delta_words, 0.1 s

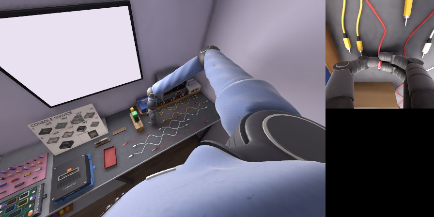R -108 919 560, -9 99 -5, 42 0 -91, 0, tips 0 -13 159, 15 6 159, -15 13 161. Base. Head -29 52. Camera 927, 0 79 62, 100 0 0

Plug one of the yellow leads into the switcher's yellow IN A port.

R up 16 away 1 cw 1 open 1t500517488i500489492m500482489
